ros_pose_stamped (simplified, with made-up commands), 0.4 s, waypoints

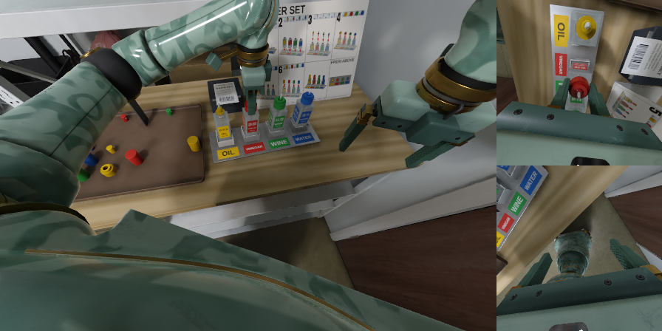R 398 -156 201, -1 0 -100, 0 -100 0, 110. L 521 133 137, -1 0 -100, 91 41 -1, 35. Base. Head 18 60. Camera 154 21 458, 48 15 -87, 31 -95 0
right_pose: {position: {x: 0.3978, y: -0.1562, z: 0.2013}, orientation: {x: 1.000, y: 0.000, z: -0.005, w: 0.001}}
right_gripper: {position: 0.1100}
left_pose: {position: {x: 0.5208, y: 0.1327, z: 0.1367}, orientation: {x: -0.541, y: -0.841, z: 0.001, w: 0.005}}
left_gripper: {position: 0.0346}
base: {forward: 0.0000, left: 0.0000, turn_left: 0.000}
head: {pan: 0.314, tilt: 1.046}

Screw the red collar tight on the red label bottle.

right_pose: {position: {x: 0.3977, y: -0.1565, z: 0.2012}, orientation: {x: 1.000, y: 0.000, z: -0.005, w: 0.002}}
left_pose: {position: {x: 0.5200, y: 0.1329, z: 0.1359}, orientation: {x: -0.801, y: -0.599, z: 0.005, w: -0.002}}
left_gripper: {position: 0.0247}
base: {forward: 0.0000, left: 0.0001, turn_left: 0.000}
